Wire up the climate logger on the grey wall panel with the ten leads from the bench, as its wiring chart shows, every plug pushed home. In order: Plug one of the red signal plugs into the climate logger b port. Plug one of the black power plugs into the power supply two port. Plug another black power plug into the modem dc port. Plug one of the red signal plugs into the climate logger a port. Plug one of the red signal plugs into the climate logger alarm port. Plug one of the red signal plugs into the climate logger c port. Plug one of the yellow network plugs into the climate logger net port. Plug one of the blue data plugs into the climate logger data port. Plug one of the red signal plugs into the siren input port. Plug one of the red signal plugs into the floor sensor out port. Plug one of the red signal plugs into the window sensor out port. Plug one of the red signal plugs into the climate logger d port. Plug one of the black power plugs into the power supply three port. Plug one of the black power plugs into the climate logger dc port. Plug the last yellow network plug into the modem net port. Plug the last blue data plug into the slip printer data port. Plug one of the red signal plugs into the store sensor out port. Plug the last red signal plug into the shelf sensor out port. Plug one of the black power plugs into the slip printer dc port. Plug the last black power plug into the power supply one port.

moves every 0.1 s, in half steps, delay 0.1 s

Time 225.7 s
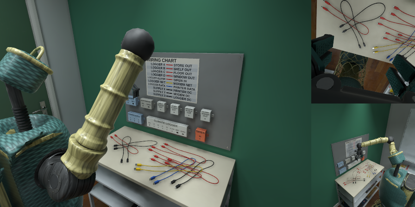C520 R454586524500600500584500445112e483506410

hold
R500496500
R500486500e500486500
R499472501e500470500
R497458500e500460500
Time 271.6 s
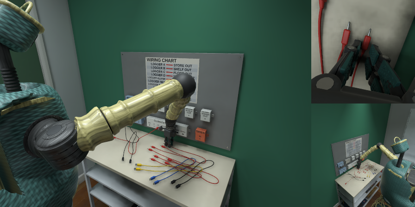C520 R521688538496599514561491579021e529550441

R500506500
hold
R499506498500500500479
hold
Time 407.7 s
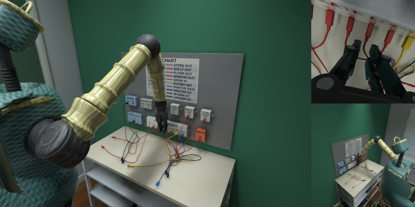C520 R508656536507599511585500447021e487503455

R436486392500470500500e493442448
R441494393498452501506e508456444
R456504404498438501500e534476441
R476508421498430501500e561496436
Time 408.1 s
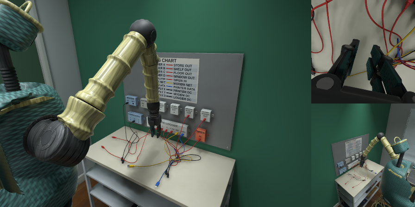C520 R495654513504599512596500471028e488493443

R498510442498424501500e587518430
R512510456498420501500e605536423
R519512463498418501500e608548417
R519512463500418500500e603556417
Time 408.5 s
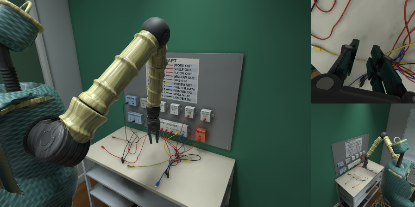C520 R495656501497599512596500529028e508499428

R517510465500420500500e595560418
R517508465500420500500e584560422
R519512463500420500500e572560430
R519512463500418500500e561558436
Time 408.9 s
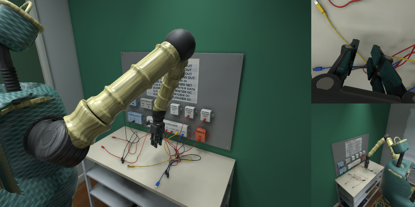C520 R499659492490599508562500579028e526511411

R520510465500418500500e551554442
R519510463500420500500e541550450
R519512463499420498500e535542455
R519512463499418498500e529538463
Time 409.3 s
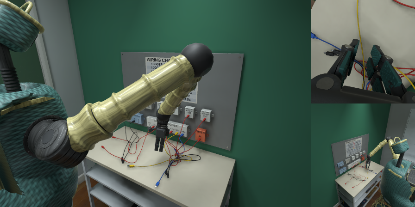C520 R503661484488599501505500600028e536522399

R517510465500418500500e523532465
R517510465500420500500e518528469
R519512463500420500500e515524472
R519510463500418500500e514520473
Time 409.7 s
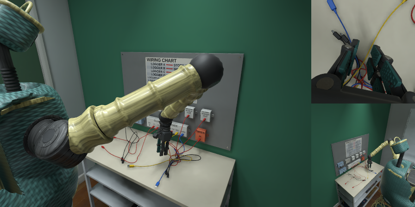C520 R507664476490599494446500584028e541529392

R520510465499418498500e512518474
R519512466499420498500
R516520469500428500500
R512528474500438500500
